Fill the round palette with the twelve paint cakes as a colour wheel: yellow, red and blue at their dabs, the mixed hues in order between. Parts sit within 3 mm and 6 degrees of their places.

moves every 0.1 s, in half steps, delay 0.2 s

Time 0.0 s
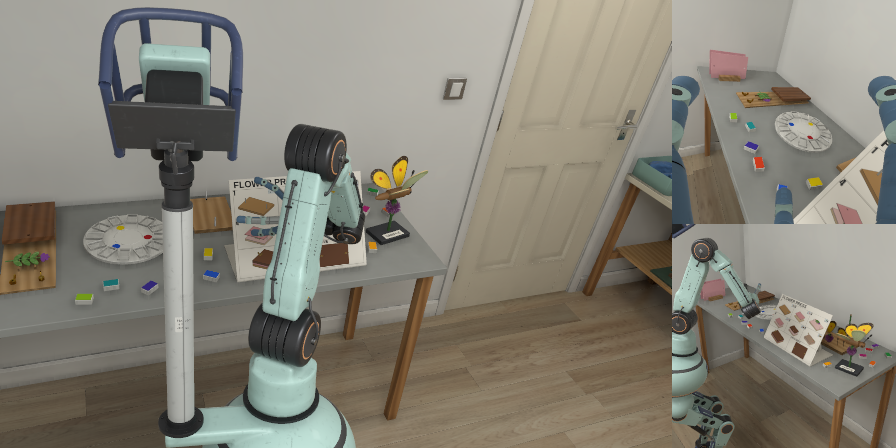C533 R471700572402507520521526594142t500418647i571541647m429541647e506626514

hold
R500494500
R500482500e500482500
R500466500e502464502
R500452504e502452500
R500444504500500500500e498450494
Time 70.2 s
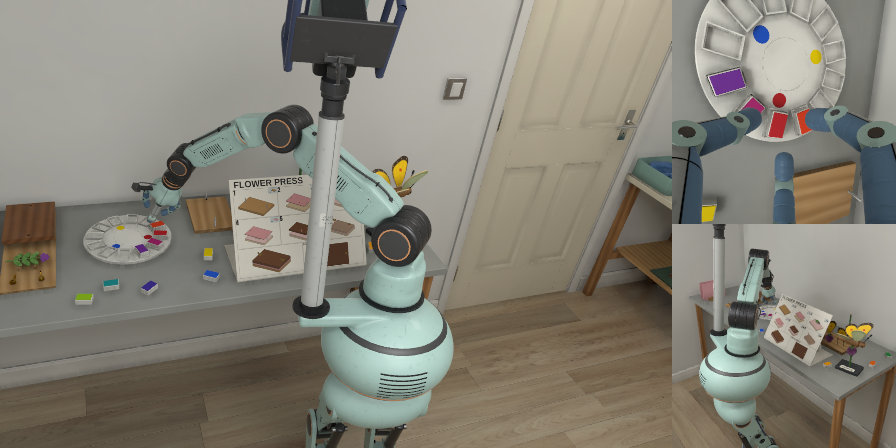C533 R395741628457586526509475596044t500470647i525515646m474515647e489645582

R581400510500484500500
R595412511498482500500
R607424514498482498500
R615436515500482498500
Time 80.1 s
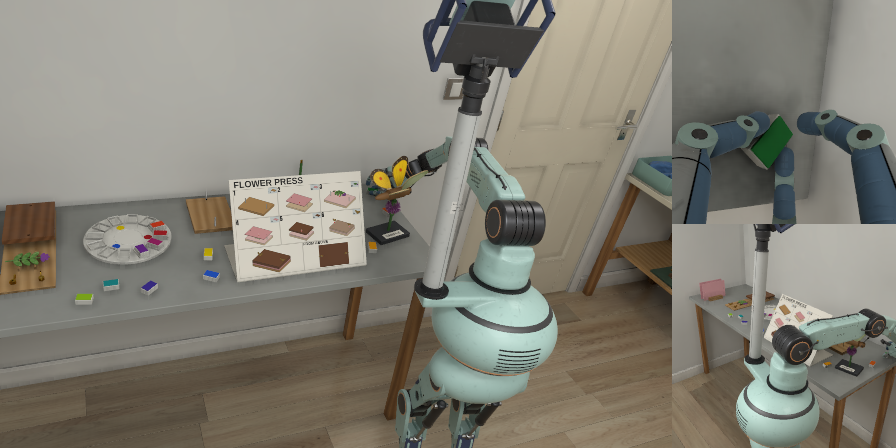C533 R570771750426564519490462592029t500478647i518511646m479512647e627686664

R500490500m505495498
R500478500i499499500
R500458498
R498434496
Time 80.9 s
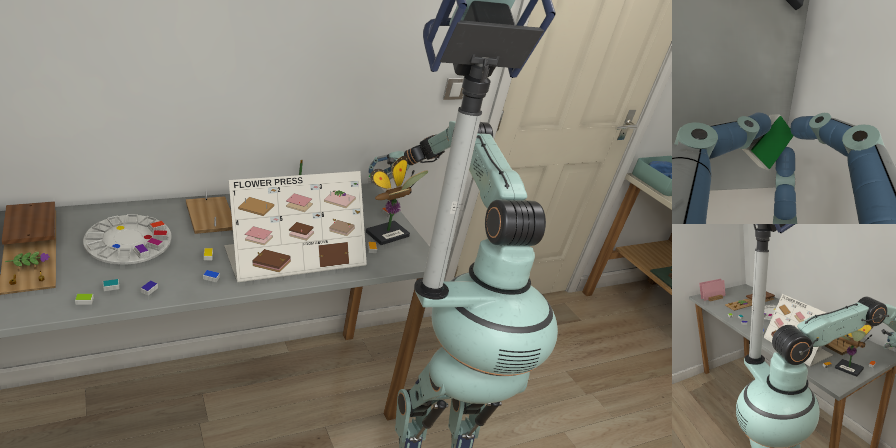C533 R569754748426564519490461592024t500479646i513508644m481513646e627672663

R426424442500486500500
R413436433500484500500
R407452429498486500500
R405464426498486500500
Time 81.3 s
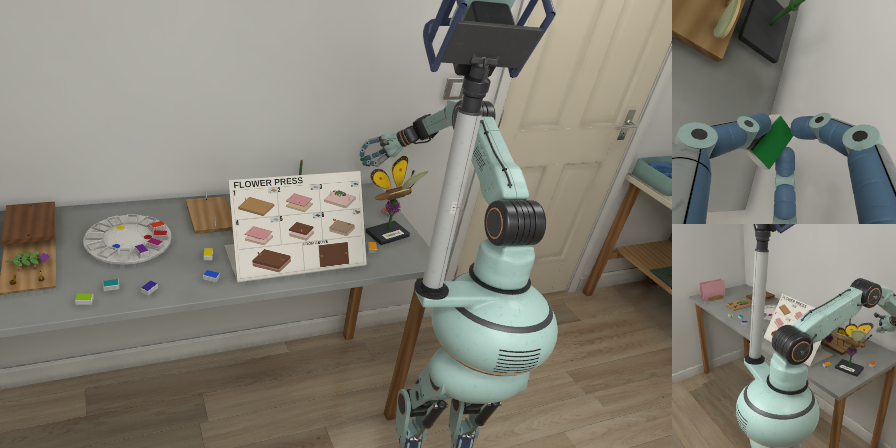C533 R555734737424564513482461590024t500479646i513508644m480513646e622653656

R402472424500486500500
R402480424500488500500
R402486422500488500500
R398492420500488500500
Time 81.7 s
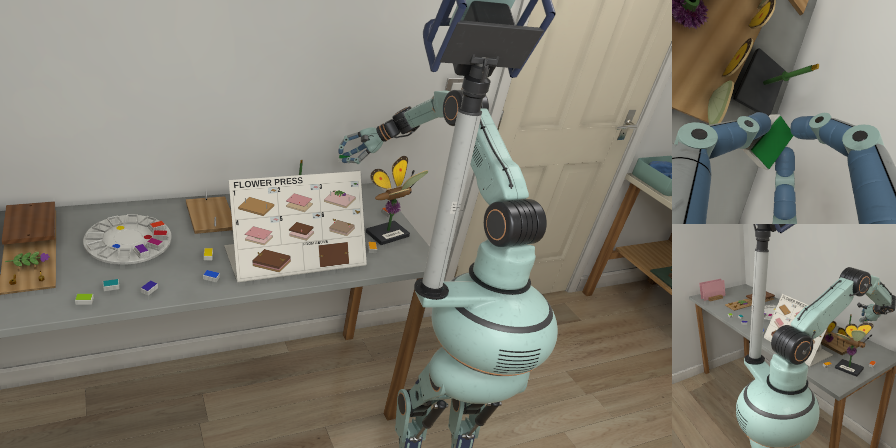C533 R534727721424565505473461588024t500479646i513508644m480512646e612644649

R398498422500490500500
R403504426500490500500
R415510433500492502500
R430516444498494502500
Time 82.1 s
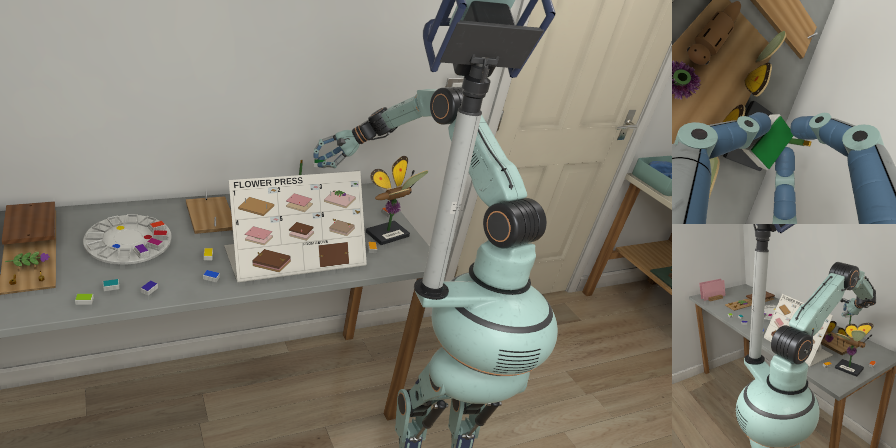C533 R512725704424565499466461586024t500479646i513508644m480512646e601640642

R453522462500496500500t500505498m504493497
R472522478500496500500
R489514491
hold
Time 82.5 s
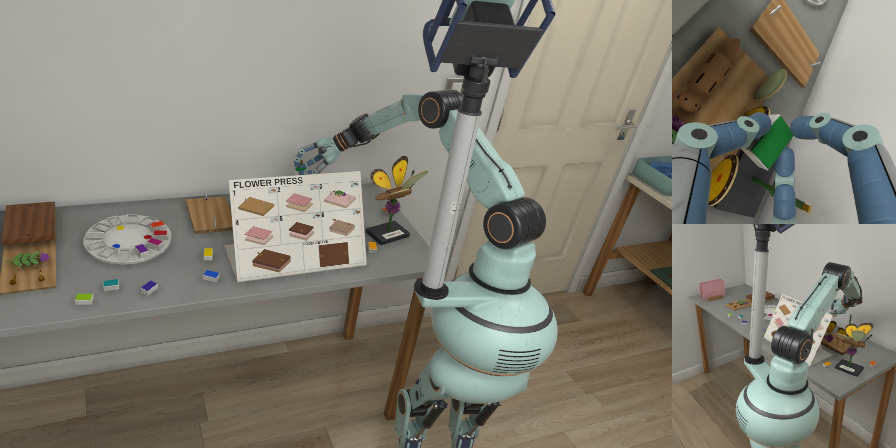C533 R499729693424565496462461584024t500479646i513508644m480512646e593642638

hold
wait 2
B500502500
B499505500
B498508500
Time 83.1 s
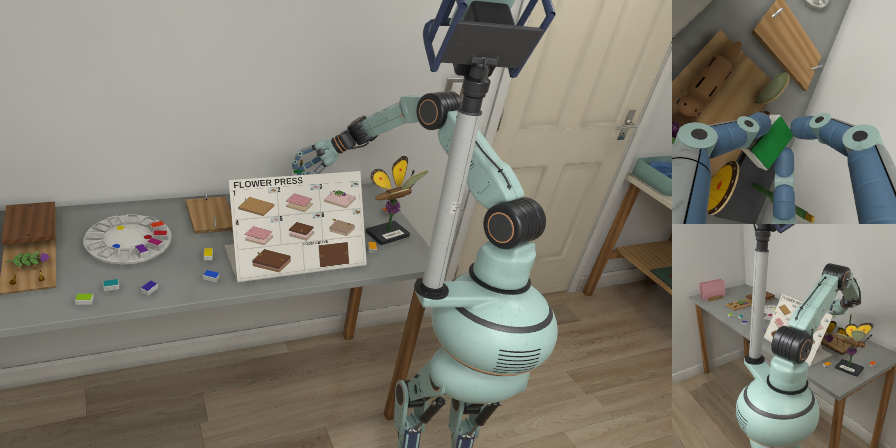C533 R498730693424564495462461584024t500479646i513508644m480512646e592644638

B498510500
B498513500
B497515500
B496517500
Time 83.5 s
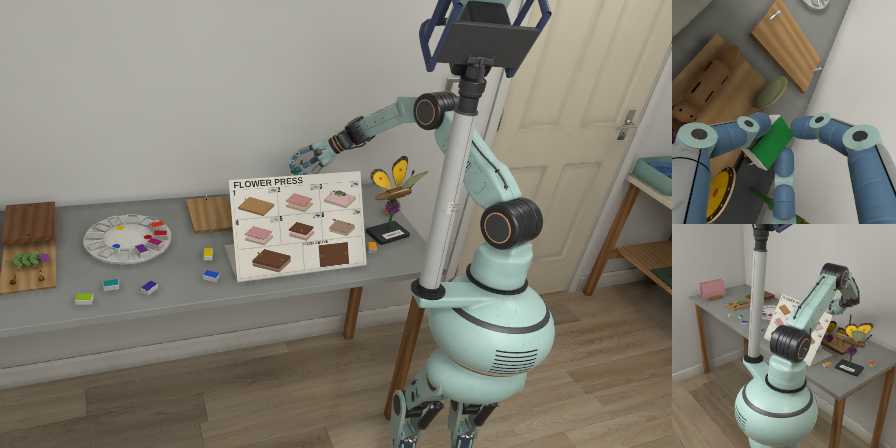C533 R494730691424564495462461584024t500479646i513508644m480512646e587644637

B496519501
B496522501
B496523500
B495525500
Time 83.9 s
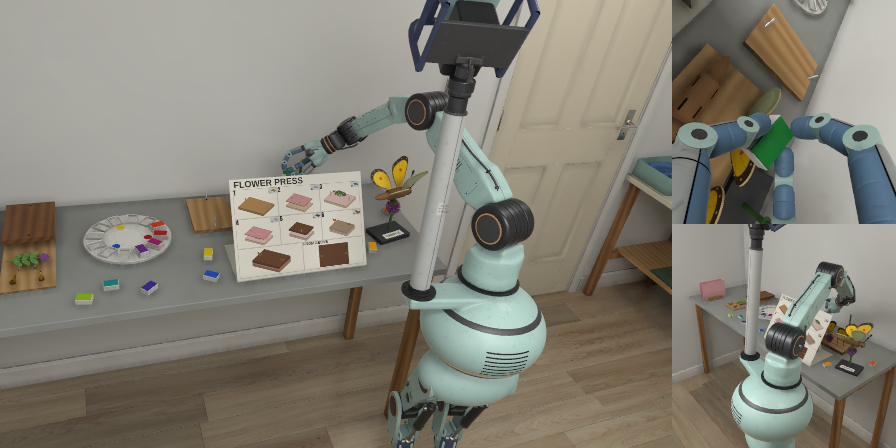C533 R488730689424564495462461584024t500479646i513508644m480512646e582644635

B494527500
B494529501
B494531501
B494533500
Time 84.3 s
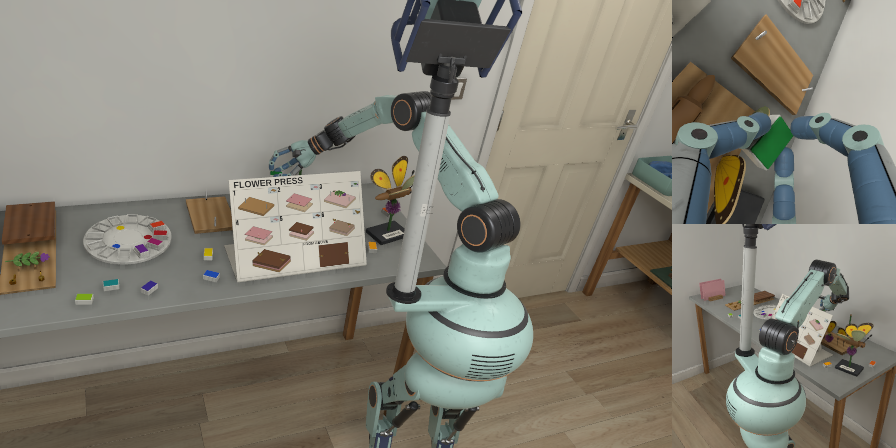C533 R476730685424564495462461584024t500479646i513508644m480512646e568644630

B493534500
B493535501
B493536501
B493538500
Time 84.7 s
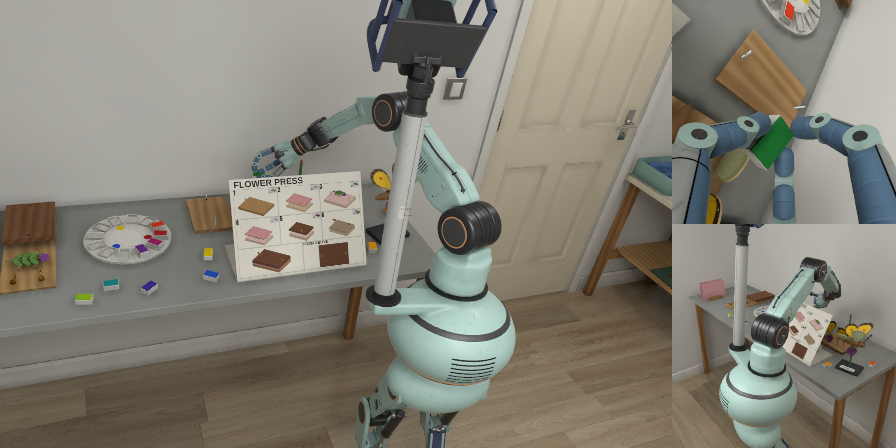C533 R463730680424564495461461584024t500479646i513508644m480512646e558644626

B492539500
B492539501
B492539501
B492540501
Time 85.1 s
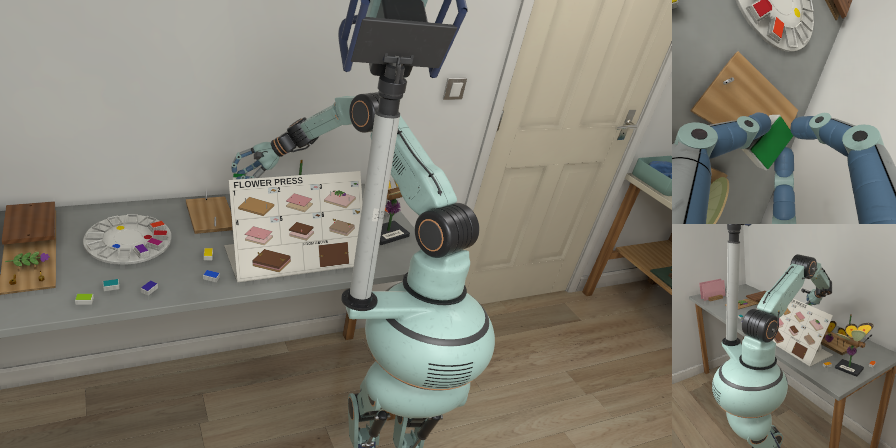C533 R445731674424564494461461584024t500479646i513508644m480512646e538644619

B492540500
B492540500
B492540500
B493539501
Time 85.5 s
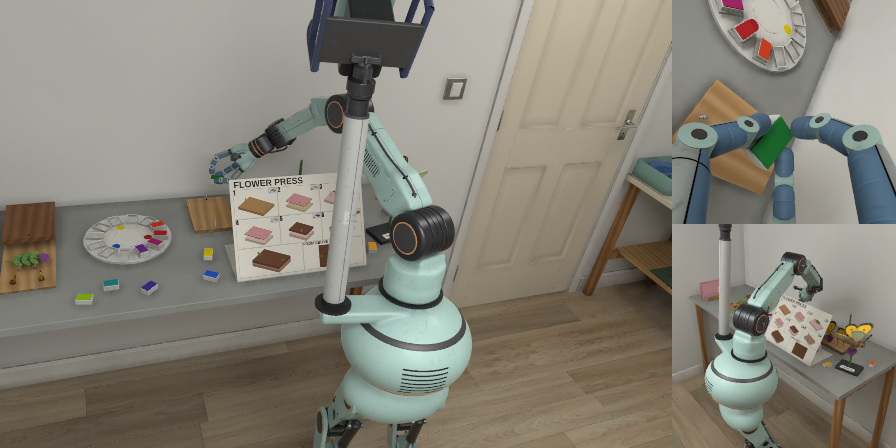C533 R431730668424564494461461584024t500479646i513508644m480512646e525644614

B493540501
B492539501
B492538500
B493537500
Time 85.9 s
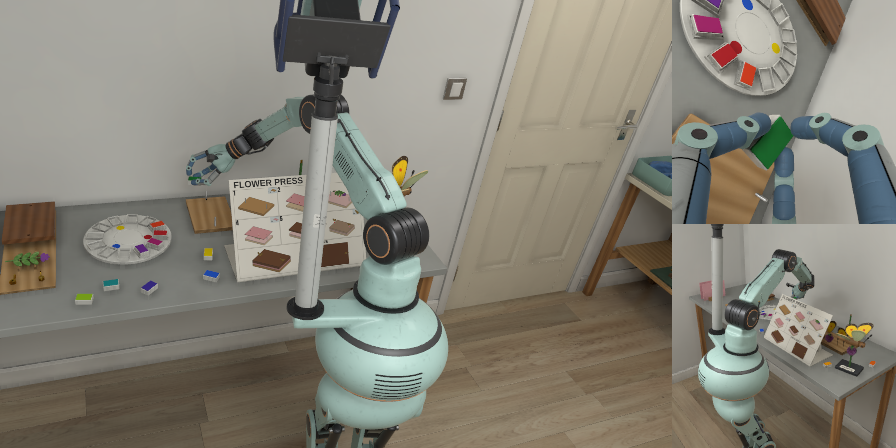C533 R412730661424564494461461584024t500479646i513508644m480512646e504644607

B493536501
B493535501
B493534500
B493532500
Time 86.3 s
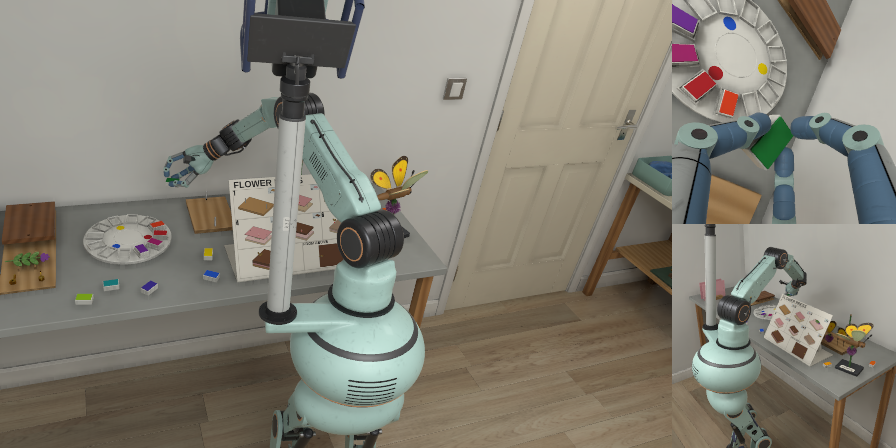C533 R398730656424564494461461584024t500479646i513508644m480512646e493644603

B494531501
B495529501
B495528500
B495526500
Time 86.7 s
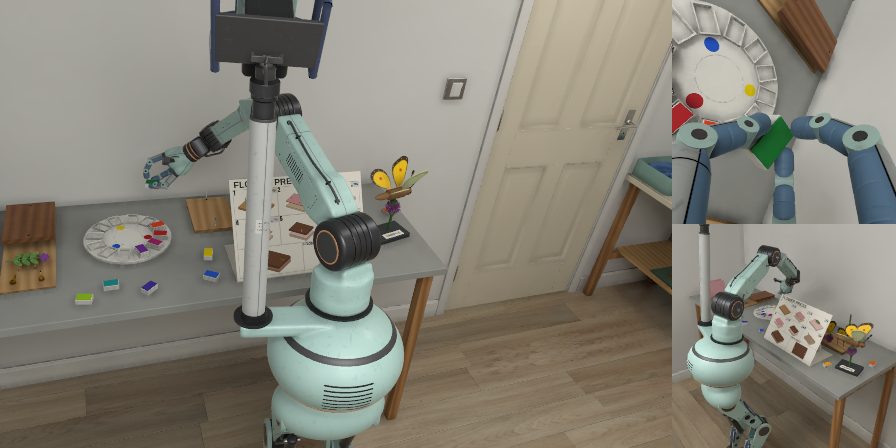C533 R385730651424564494461461583024t500479646i513508644m480512646e479644598

B495523500
B496520500
B496518500
B497517501
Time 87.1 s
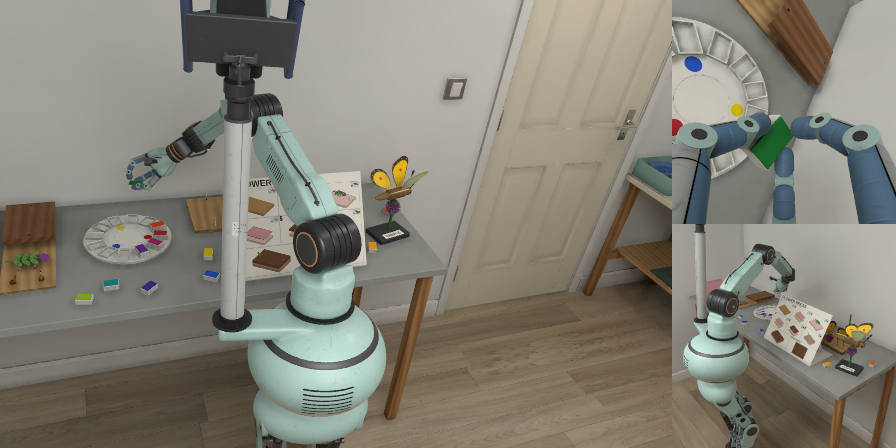C533 R373731647424564494461461583024t500479646i513508644m480512646e468644594

B497514501
B498512500
B498509500
B499506500
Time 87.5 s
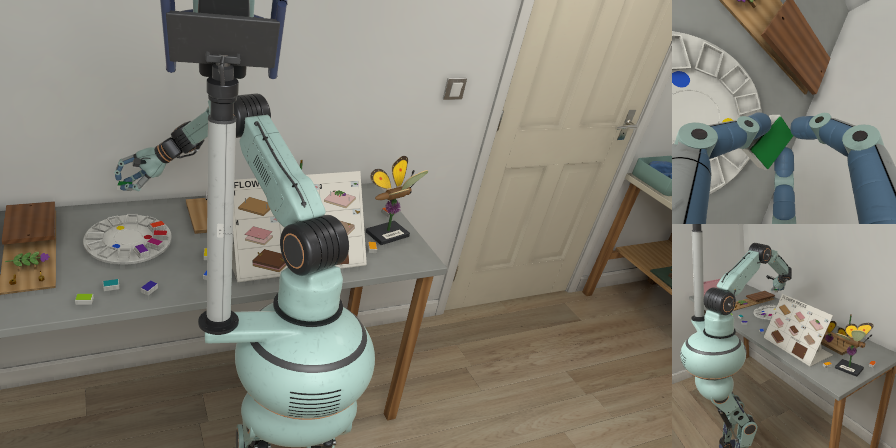C533 R366730644424564494461461583024t500479646i513508644m480512646e461644591

B499504500
hold
hold
hold
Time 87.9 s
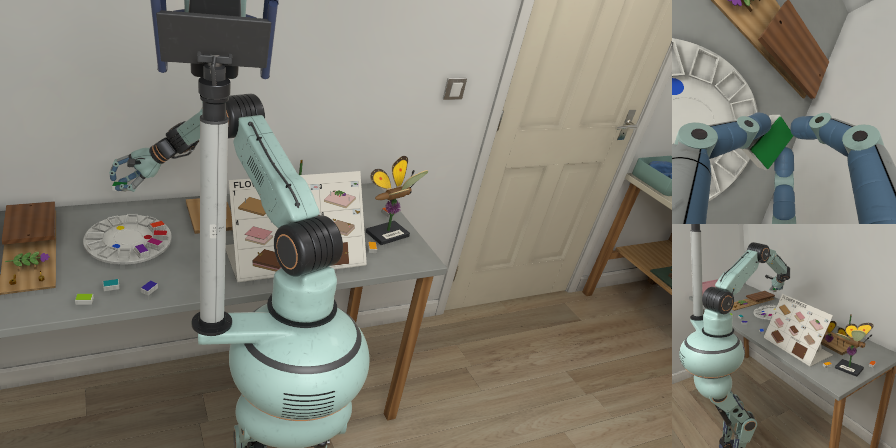C533 R364730643424564494461461583024t500479646i513508644m480512646e458644590

hold
hold
hold
R490502493
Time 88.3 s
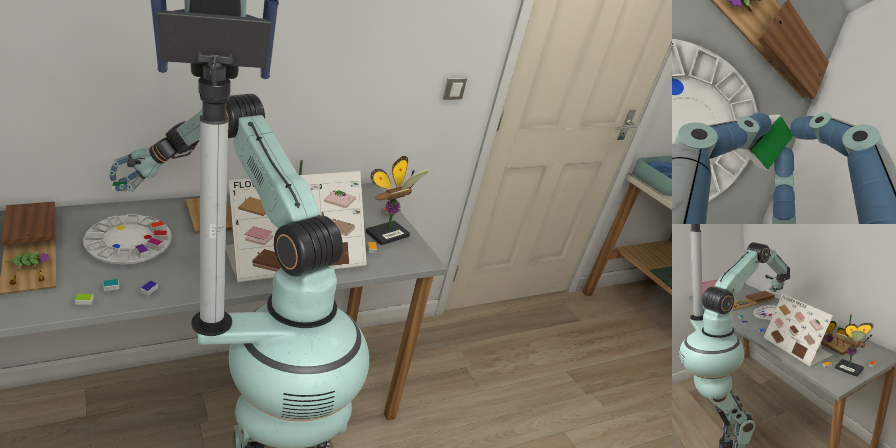C533 R364730643424564494461461583024t500479646i513508644m480512646e458644590

R477506486500498500500
R460522475500496500500
R446542466500496500500
R439568459500494500500
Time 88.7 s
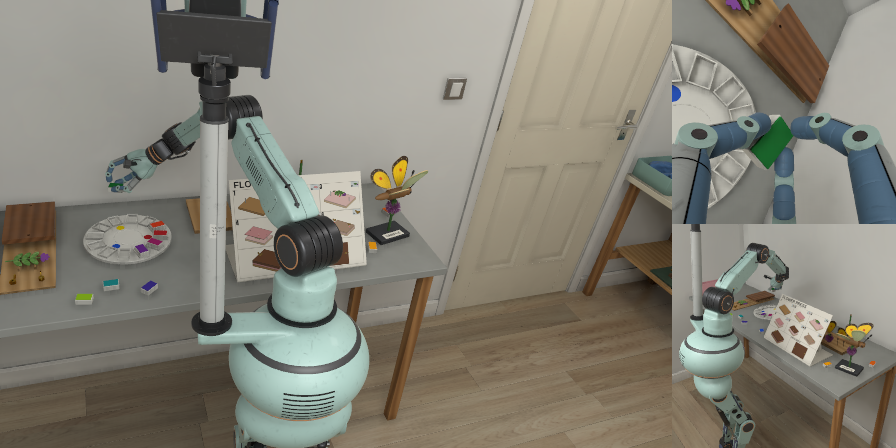C533 R360732641424564493460461583024t500479646i513508644m480512646e457644589

R443588461500494500500
R456598473500496500500
R473594484500496502500
R488574493
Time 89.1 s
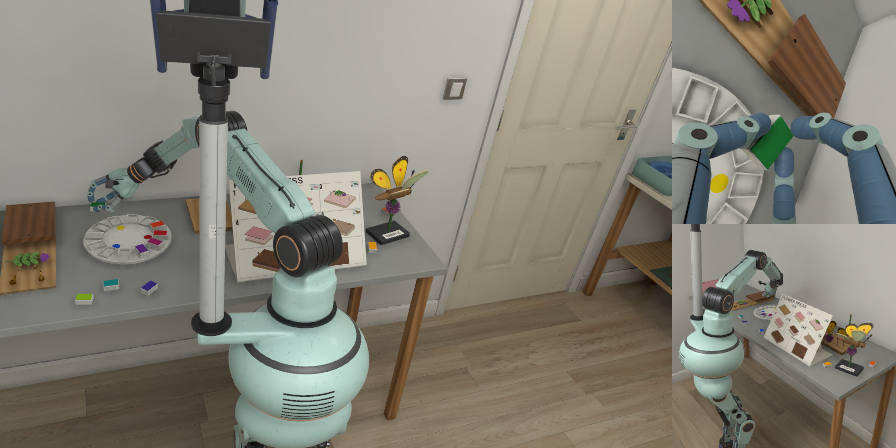C533 R348747632424565489456462581024t500479646i513508644m480512646e448656589

R496546498
R500528500
R500516500
R500508500
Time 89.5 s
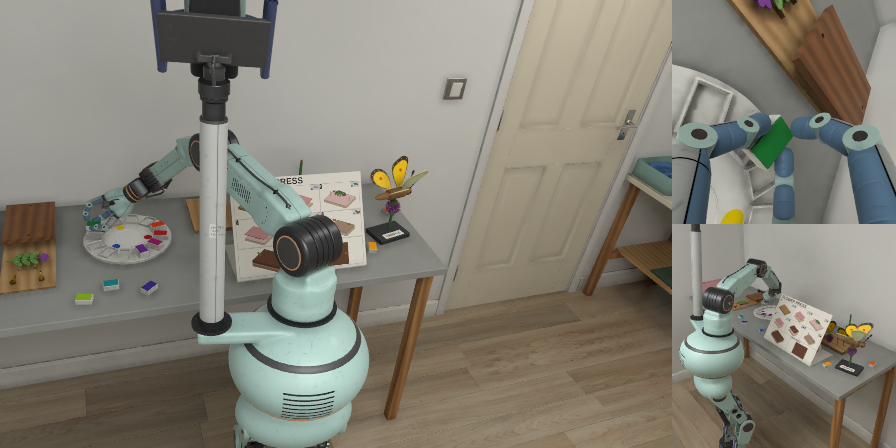C533 R345761631424564488455462581024t500479646i513508644m480512646e444669590

hold
R502500500
hold
hold
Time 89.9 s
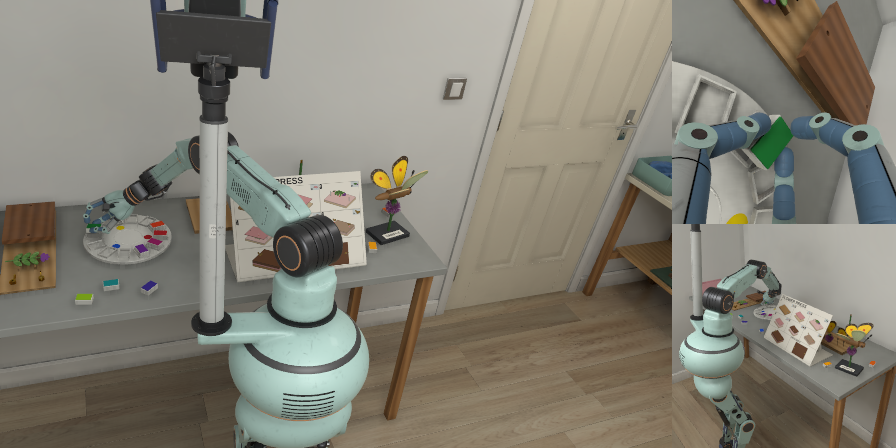C533 R345763631424564488455461581024t500479646i513508644m480512646e444671590

hold
R498508498500498496500
R496516498500496494500
R498518500500496496500
R500516500
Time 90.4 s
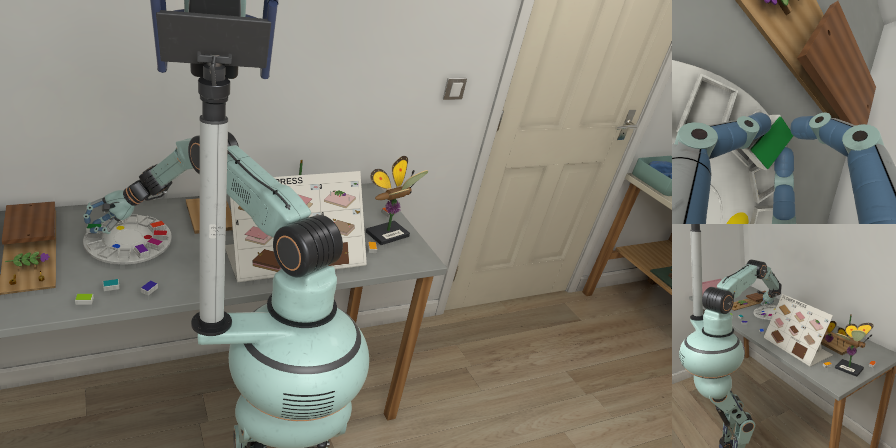C533 R345764631425565488454462580024t500479646i513508644m480512646e443672590

R498510500
R498508498
R500504500
R504502500
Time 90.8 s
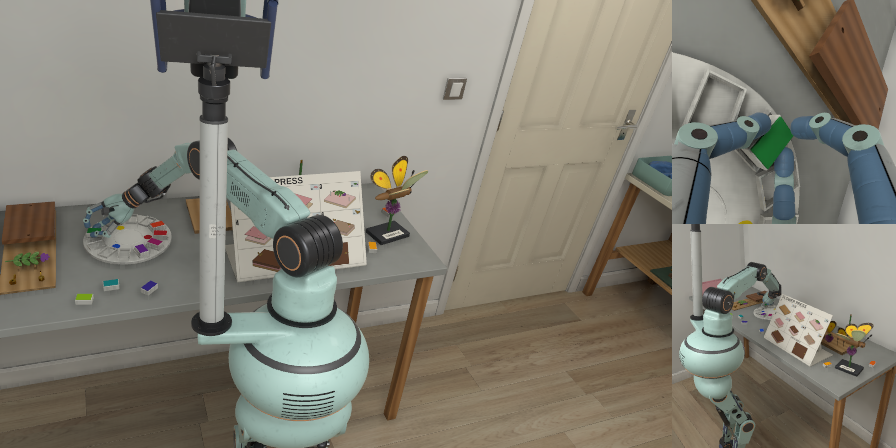C533 R345767631426566487452463579024t500479646i513508644m480512646e443675590

R502502500
hold
hold
R500500500
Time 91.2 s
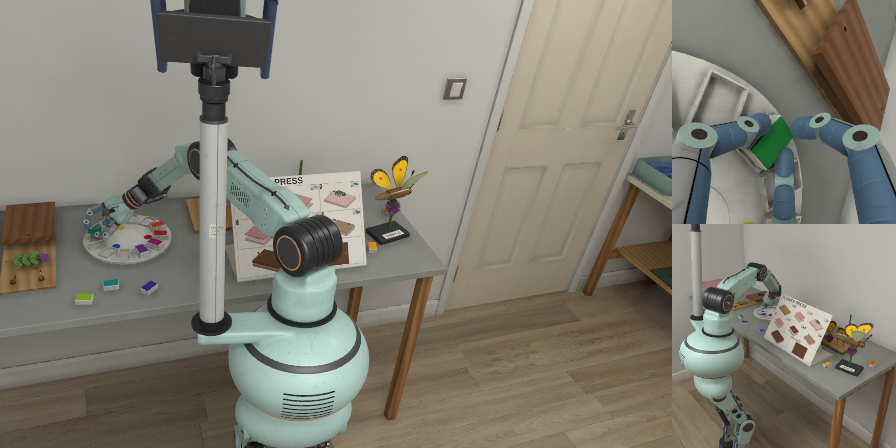C533 R345768631426566487452463579024t500479646i513508644m480512646e443675590

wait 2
Rt500502499m502497499
R500498500t500501500m501500500
R500496500t500498500i502501500m498501500
R500494500t500496500i504502500m496502500
R500488500t500493500i508505501m494503500
R502480500t500494500i509505502
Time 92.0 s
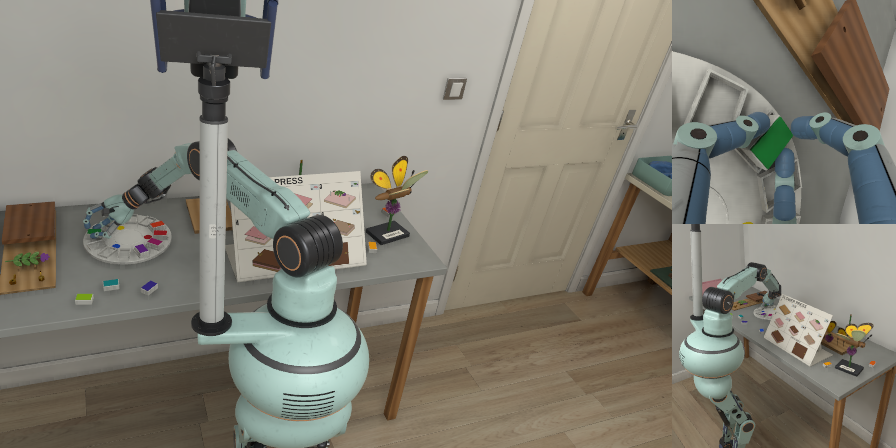C533 R345767631426566487452463579027t500477646i514508644m478513646e443675590

R514460505500498500500i508505502m498501500
R529436514500496500500
R556418524498496498500i503502501
R582412534498496496500
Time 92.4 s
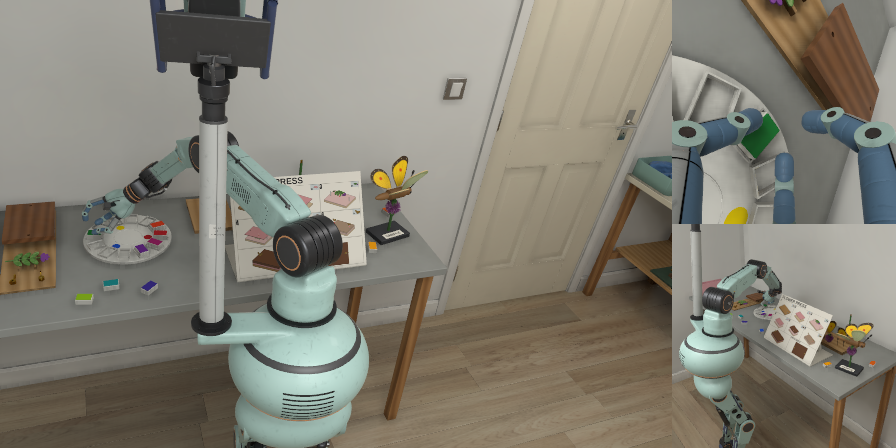C533 R348759632426566486451462579042t500471646i524514646m474515646e445667591

R597412540496496496500
R601422538
R609426539496500496500
R614434535494502496500
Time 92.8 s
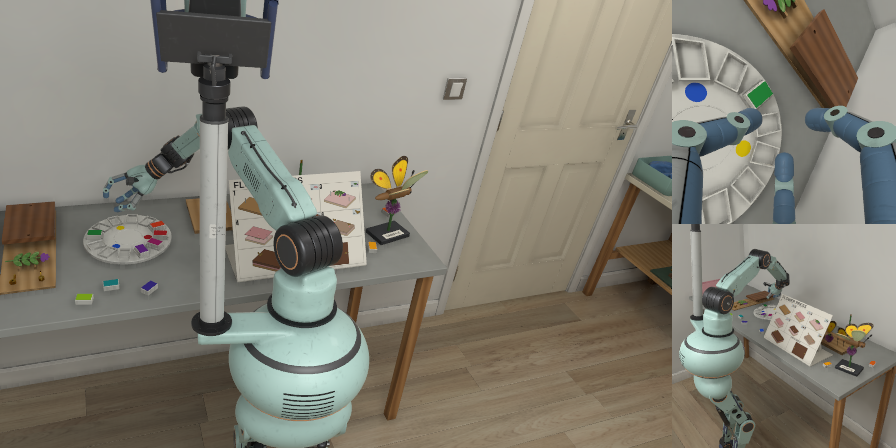C533 R368740640428567484449465579043t500471646i525514646m474515646e458649593

R618438533494502496500
R620440529494504496500
R620444525494506496500
R625448522494508496500
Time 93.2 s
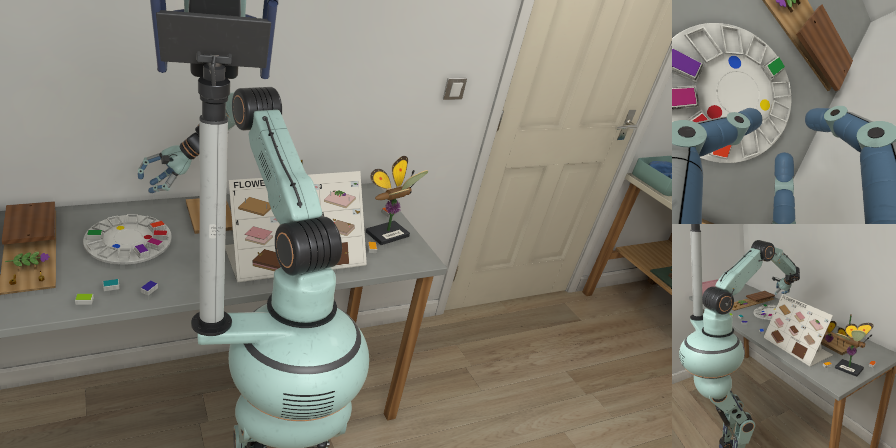C533 R390728646429568483450468581043t500471646i525514646m474515646e469639593

R627452518494510496500
R627454514496510496500
R628456508496512496500
R630458504494514498500
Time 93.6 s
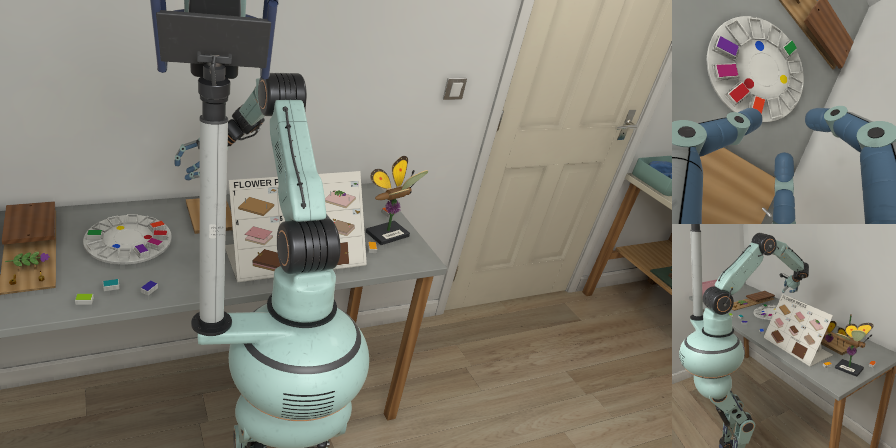C533 R420715651430570487456473586043t500471646i525514646m474515646e487625589

R630462500494516498500
R633464496494516498500
R633468490494518498500
R633472488496520498500
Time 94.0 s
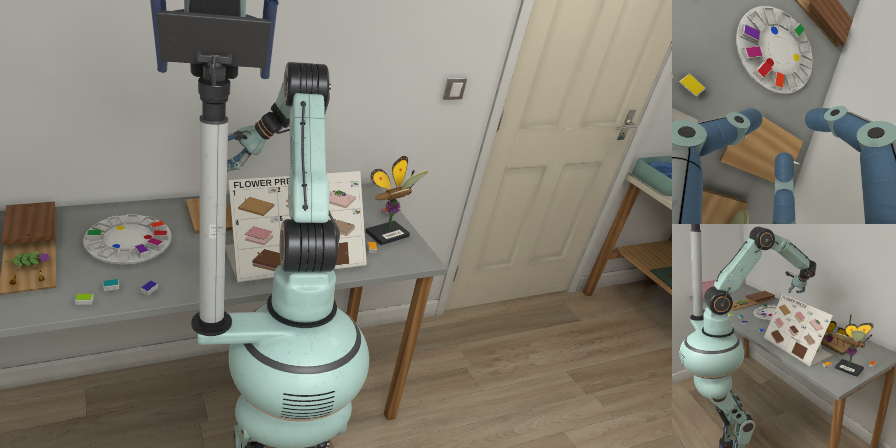C533 R445708651429570492465476591043t500471646i525514646m474515646e497618584

R634474484496524498500
R632478480496524498500
R634482478496526498500
R636486476498528500500
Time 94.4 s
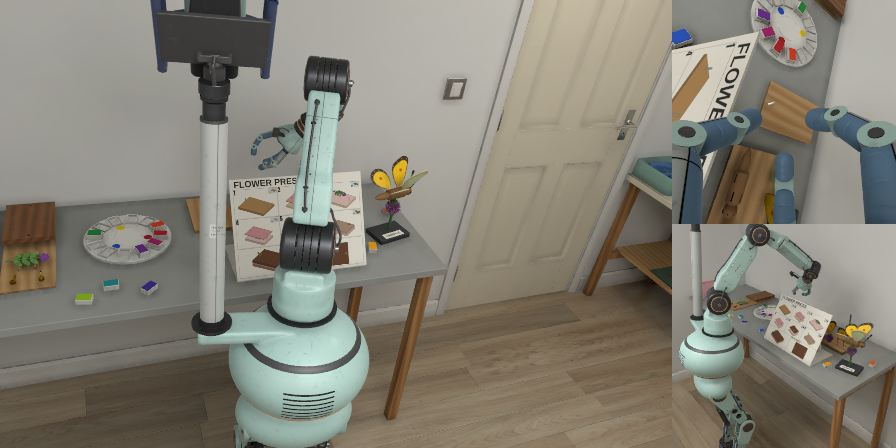C533 R473702648429571501480479596043t500471646i525515646m474515646e509610576

R636494478500530500500
R634500480500532498500
R636510482502534498500
R633520486504534498500
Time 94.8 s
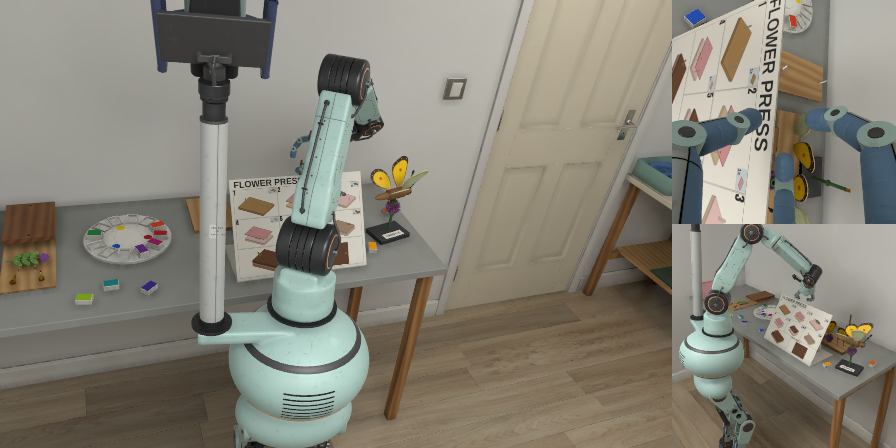C533 R502699643431571516502479598043t500471646i525515646m474515646e518606567

R635532492504532496500
R628542500504530494500
R624558508506526494500
R617570515507524492500
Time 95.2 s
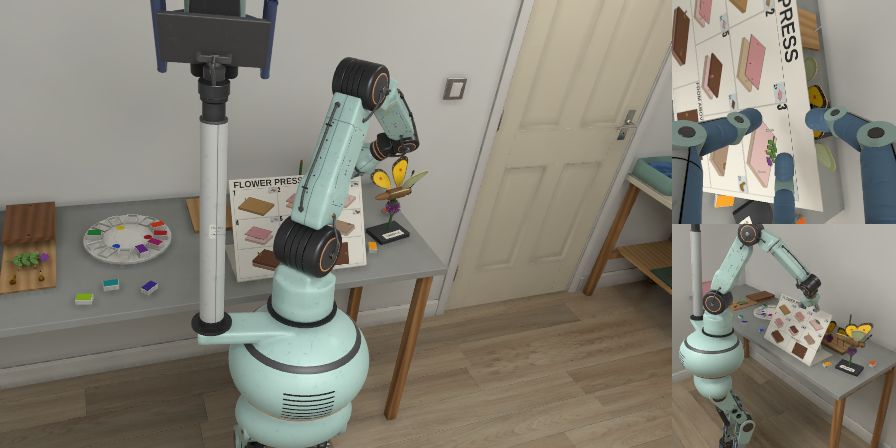C533 R531704641438570534524476594043t500471646i525515646m474515646e527606564

R605586522507520490500
R590598525507514490500
R572610530505510490500
R558622531503506490500
